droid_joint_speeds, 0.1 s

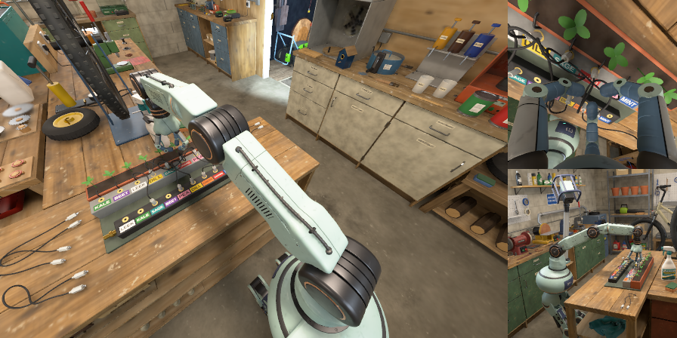R joints -10 51 37 2 89 96, 627 121 1019, -10 5 -99, 5 -100 -5, 26, tips 0 -21 133, 18 10 132, -18 10 132. Torso joints 267. Base. Camera 34 165 1511, 50 -37 -78, -60 -80 0

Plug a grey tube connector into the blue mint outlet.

[0.00, -0.01, -0.04, 0.00, 0.05, 0.00, 0.82, 0.000, 0.000, 0.000, 0.000, 0.000, 0.000, 0.000, 0.000, 0.000, 0.000, 0.000, 0.000, 0.00]
